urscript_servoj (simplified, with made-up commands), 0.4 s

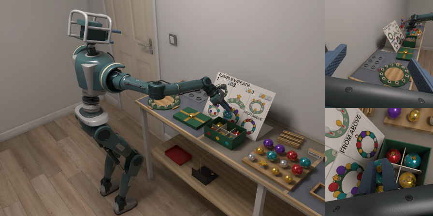R joints 107 79 -116 75 -124 58 67, 501 -693 1005, 38 -58 -72, -84 -55 0, 12. L joints 15 45 44 132 -62 80 -30, 323 264 1254, 51 -86 -7, -83 -46 -32, 110. Torso joints 407. Base. Camera -605 -1640 1915, 48 70 -53, 80 -59 -6
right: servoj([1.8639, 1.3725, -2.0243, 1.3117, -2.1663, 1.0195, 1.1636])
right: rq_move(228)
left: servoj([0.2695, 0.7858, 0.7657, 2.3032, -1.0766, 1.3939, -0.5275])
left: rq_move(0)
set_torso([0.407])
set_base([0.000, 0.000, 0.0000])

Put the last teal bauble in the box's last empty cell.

right: servoj([1.7958, 1.3587, -2.0399, 1.2674, -2.1696, 0.9412, 1.1983])
right: rq_move(234)
set_base([0.000, 0.000, -0.0003])
